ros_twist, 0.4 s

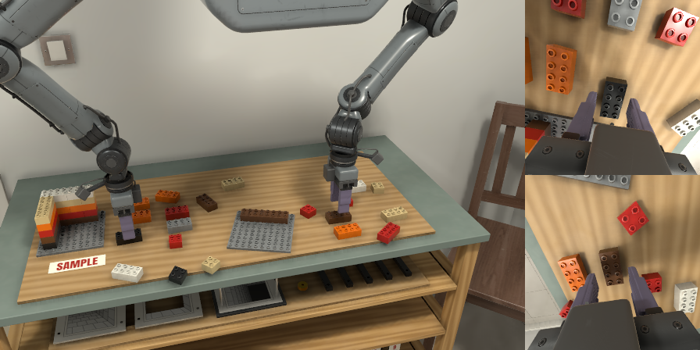R 138 -197 65, 0 0 -100, 100 -5 0, 47. L 208 350 46, 0 -1 -100, -100 -3 0, 47. Base. Camera -861 287 787, 83 -23 -50, -27 -96 -1

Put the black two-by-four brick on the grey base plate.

right_twist: {linear: {x: 0.000, y: 0.000, z: 0.000}, angular: {x: 0.00, y: 0.00, z: 0.00}}
right_gripper: {position: 0.047}
left_twist: {linear: {x: 0.000, y: -0.001, z: -0.038}, angular: {x: 0.00, y: 0.00, z: -0.02}}
left_gripper: {position: 0.007}
cmd_vel: {linear: {x: 0.000, y: 0.000}, angular: {z: 0.000}}
